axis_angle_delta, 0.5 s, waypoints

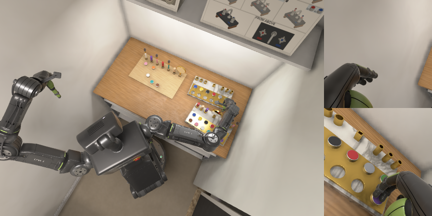R -21 -761 53, -6 8 -99, 60 -79 -10, 41, tips 15 19 125, 23 75 125, 6 75 125, -10 40 66, -22 40 59. L 399 130 535, 0 -1 -100, -100 0 0, 96, tips 15 12 123, 21 -106 124, 4 -106 125, -13 -107 122, -28 -104 102. Base. Camera -180 -152 1304, 28 -15 -95, -48 -88 0

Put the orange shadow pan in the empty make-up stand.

right position: 7.9 3.1 2.7; rotation: 0.03 0.11 -0.99 8.1; gripper: 4.1; thumb: 0.0 0.0 0.0; index: 0.1 0.0 0.0; middle: 0.1 0.1 0.1; ring: 0.0 0.0 -0.1; little: 0.0 0.0 0.0
left position: 0.0 -0.2 0.0; rotation: 0.97 -0.26 0.01 0.2
base: 0.0 0.0 0.0
